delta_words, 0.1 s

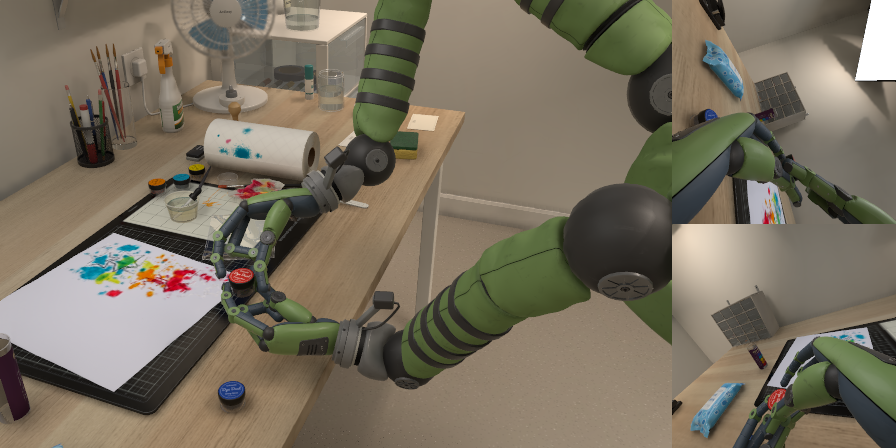R -123 519 762, -32 58 -75, -94 -7 34, 31, tips 16 8 146, 15 73 144, 6 34 79. L -125 535 767, -68 -26 68, 71 -4 70, 19, tips 16 -16 147, 15 -64 145, 6 -37 67. Camera 646, 0 50 87, 100 -1 0

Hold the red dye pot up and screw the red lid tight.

R right 0 tipaway 0 close 1t498502500i500499500m500499501 L up 1 near 1 close 16t499491501i501512496m500500499
